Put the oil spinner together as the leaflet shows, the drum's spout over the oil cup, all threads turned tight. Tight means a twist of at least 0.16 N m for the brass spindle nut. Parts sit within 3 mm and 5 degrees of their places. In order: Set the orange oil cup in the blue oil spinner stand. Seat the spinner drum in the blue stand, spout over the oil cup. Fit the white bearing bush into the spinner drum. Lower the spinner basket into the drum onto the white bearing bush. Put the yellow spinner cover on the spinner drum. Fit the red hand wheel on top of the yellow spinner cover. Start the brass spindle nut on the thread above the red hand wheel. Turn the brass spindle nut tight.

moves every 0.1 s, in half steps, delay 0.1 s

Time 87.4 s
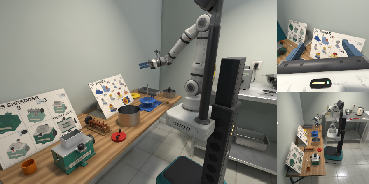C518 R501544544402517494493497600110e603474490

hold
B499500502
B498500509
B496500519
B494500533
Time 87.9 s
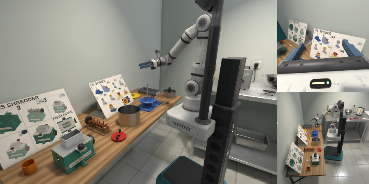C518 R501544543402517493493497600110e603474490

R500500497 B491500546
B489500557
R499500498 B487500569
B485499581
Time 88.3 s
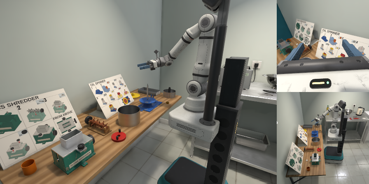C518 R500544531403517485484497599110e605474487

R499500498 B484499592
B483499601
B483499608
R497500499 B481498617
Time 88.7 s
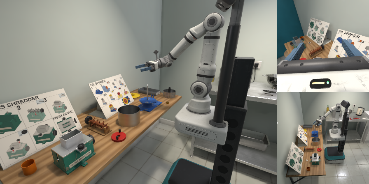C518 R499544506407516468467497594110e610474482

R499500498500498500500 B480496622
B481498623
B480498623
B477493617
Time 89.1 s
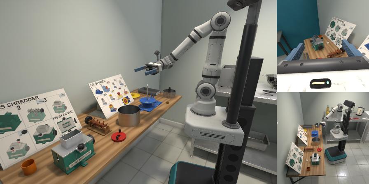C518 R501544471418517445444497583110e615474477

B479497610
R496502498 B482500605
B480495597
B482495591
